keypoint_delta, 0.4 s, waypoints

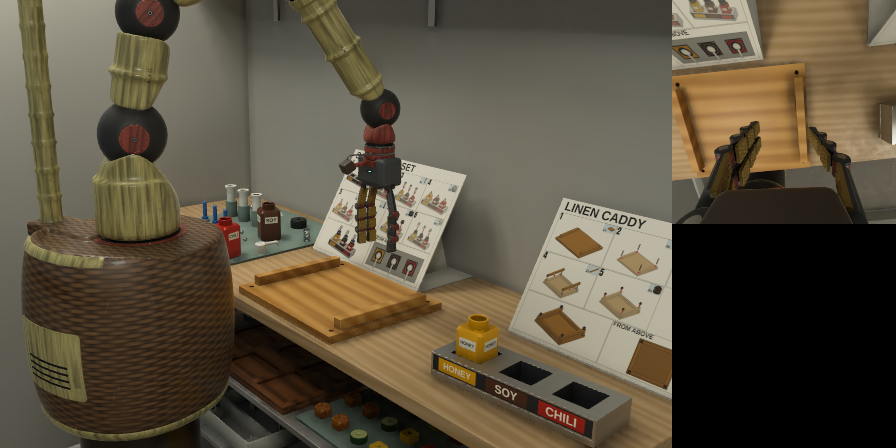R 91 491 1592, 0 100 -1, 55 -1 -84, 76. Base. Camera 664, 0 28 96, 100 0 0

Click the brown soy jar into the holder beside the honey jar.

R430495633505500505493502497 B500500500
